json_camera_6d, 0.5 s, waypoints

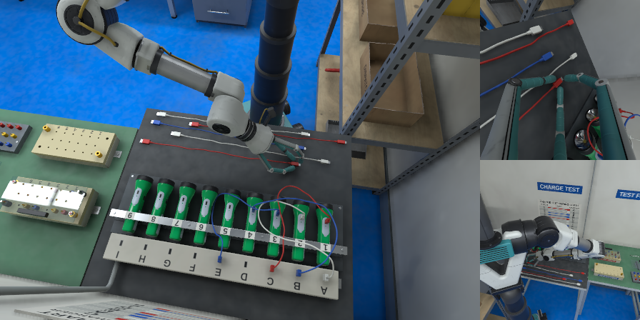R 170 7 854, 71 40 58, 20 67 -71, 21, tips 0 -16 199, 15 8 200, -15 9 199. Base. Camera 1594, 0 -42 -91
{"arm": {"position": [0.170, 0.007, 0.854], "rotation": [0.670, -0.624, -0.402, 0.200, 0.674, -0.711], "gripper": 0.021, "thumb": [0.000, -0.016, 0.199], "index": [0.015, 0.008, 0.200], "middle": [-0.015, 0.009, 0.199]}, "base": [0.000, 0.000, 0.000]}

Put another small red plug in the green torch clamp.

{"arm": {"position": [0.169, 0.009, 0.860], "rotation": [0.675, -0.621, -0.398, 0.203, 0.675, -0.709], "gripper": 0.012, "thumb": [0.000, -0.013, 0.200], "index": [0.010, 0.005, 0.200], "middle": [-0.010, 0.006, 0.199]}, "base": [0.000, 0.000, 0.000]}
